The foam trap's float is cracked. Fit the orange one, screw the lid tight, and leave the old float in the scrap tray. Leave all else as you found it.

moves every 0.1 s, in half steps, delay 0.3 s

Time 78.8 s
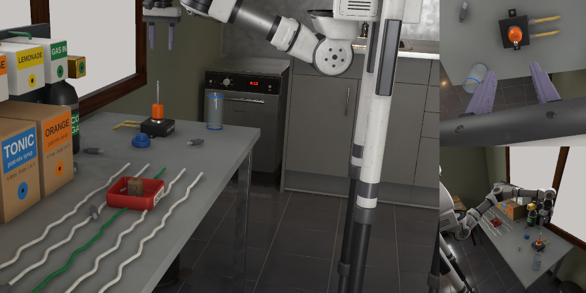C517 R457566713500600500402500518047e489520629

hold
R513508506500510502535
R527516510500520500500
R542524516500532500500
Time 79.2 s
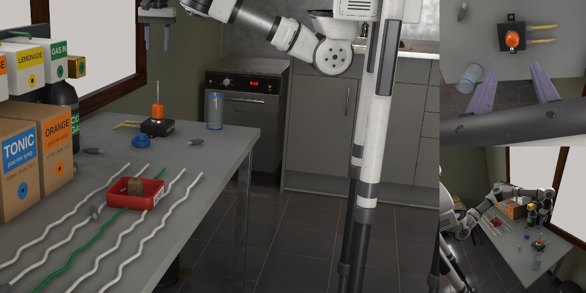C517 R454566711500600501400500509047e489520628

R550528519500538500500
R556530520500542500500
R556530520500542500500
R554530520500542498500
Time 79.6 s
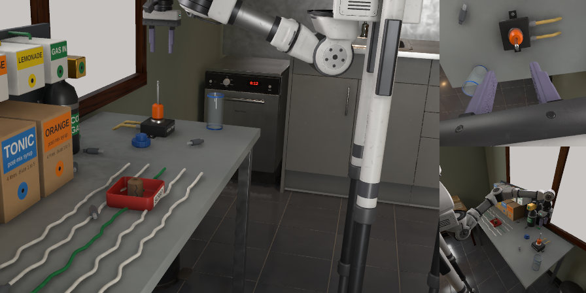C517 R457568712500600500402500518047e489521628

R556530520500542498500
R556530520500542500500
R556530520500542500500
R554532520500542500500
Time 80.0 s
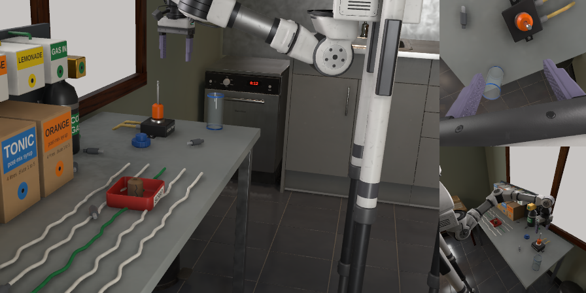C517 R469575716500600500412500548082e488524628

R554532520500542498500
R556530520500542498500
R556530520500542500500
R554530520500542500500
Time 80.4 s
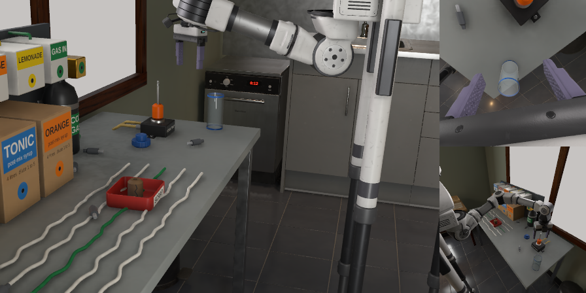C517 R480581720500600500430500571082e487527630

R554532520500542500500
R556532520500542498500
R556532520500542500500
R556530520500542500500
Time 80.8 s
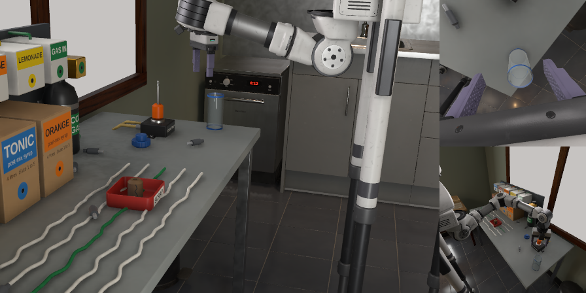C517 R491587724500600500454500589082e486531634

R554530518500542500500
R546526517500536498500
R535520513500528498500
R519510509
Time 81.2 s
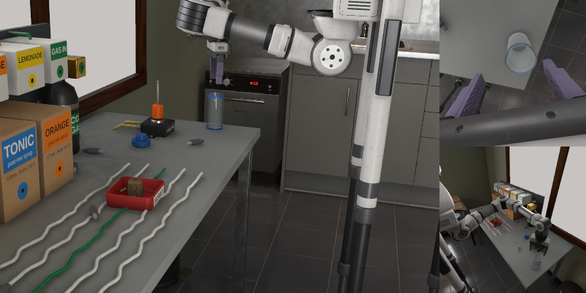C517 R502594728500600500481500598082e486534639

R508504503500506500500
hold
hold
hold
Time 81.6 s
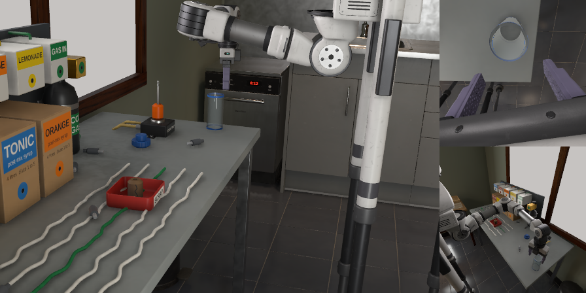C517 R509598731500600500501500600082e486537643

R482514499
R465530501
R457548502
R463556503
R476558501
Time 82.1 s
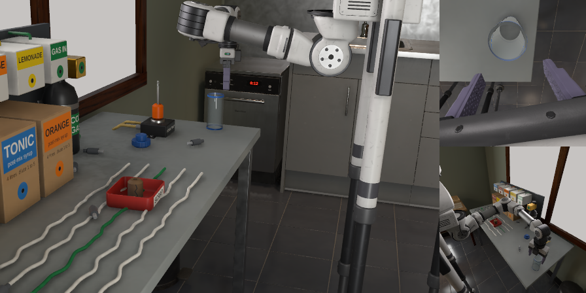C517 R509598731500600500502500600082e486537643

R490550501
R498530500
R500512500
hold
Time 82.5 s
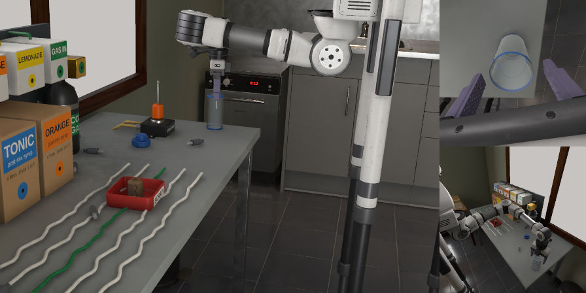C517 R501609732501600500502500600082e485543643

R500500500502500500465
hold
R500500500500500500500
hold
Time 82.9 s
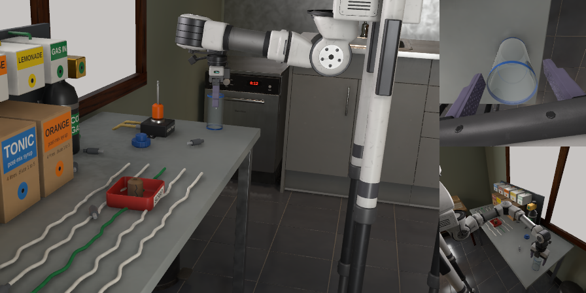C517 R501613731500600500502500600082e485545643

hold
hold
hold
hold
